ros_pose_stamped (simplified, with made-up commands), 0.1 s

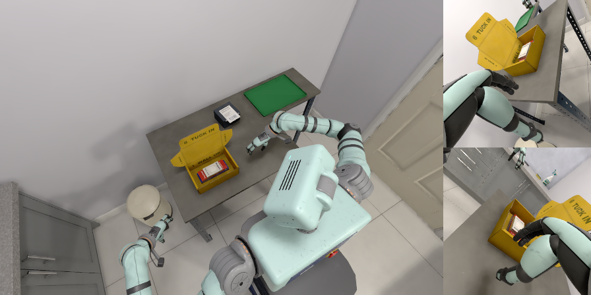R 428 -120 942, 2 14 -99, 17 98 14, 52, tips 12 7 104, 18 71 106, 4 71 105. L 304 402 942, 10 -10 -99, -71 70 -14, 75, tips 12 5 105, 18 -83 106, 4 -82 106. Base. Camera 9 234 1852, 49 -20 -85, -48 -87 -7
right_pose: {position: {x: 0.4281, y: -0.1196, z: 0.9423}, orientation: {x: 0.085, y: 0.994, z: 0.069, w: 0.005}}
right_gripper: {position: 0.0521}
right_thumb: {thumb_x: 0.0124, thumb_y: 0.0068, thumb_z: 0.1043}
right_index: {index_x: 0.0178, index_y: 0.0714, index_z: 0.1056}
right_middle: {middle_x: 0.0039, middle_y: 0.0714, middle_z: 0.1054}
left_pose: {position: {x: 0.3043, y: 0.4020, z: 0.9419}, orientation: {x: -0.385, y: 0.920, z: -0.065, w: 0.026}}
left_gripper: {position: 0.0749}
left_thumb: {thumb_x: 0.0125, thumb_y: 0.0046, thumb_z: 0.1048}
left_index: {index_x: 0.0178, index_y: -0.0833, index_z: 0.1056}
left_middle: {middle_x: 0.0039, middle_y: -0.0824, middle_z: 0.1055}
base: {forward: 0.0000, left: 0.0000, turn_left: 0.000}

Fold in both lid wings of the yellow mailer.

right_pose: {position: {x: 0.4280, y: -0.1205, z: 0.9422}, orientation: {x: 0.085, y: 0.994, z: 0.070, w: 0.005}}
right_gripper: {position: 0.0524}
right_thumb: {thumb_x: 0.0124, thumb_y: 0.0065, thumb_z: 0.1042}
right_index: {index_x: 0.0178, index_y: 0.0716, index_z: 0.1056}
right_middle: {middle_x: 0.0039, middle_y: 0.0716, middle_z: 0.1055}
left_pose: {position: {x: 0.3042, y: 0.4012, z: 0.9423}, orientation: {x: -0.385, y: 0.920, z: -0.064, w: 0.027}}
left_thumb: {thumb_x: 0.0126, thumb_y: 0.0039, thumb_z: 0.1048}
left_index: {index_x: 0.0177, index_y: -0.0828, index_z: 0.1056}
left_middle: {middle_x: 0.0039, middle_y: -0.0826, middle_z: 0.1055}
base: {forward: 0.0006, left: 0.0400, turn_left: -0.006}
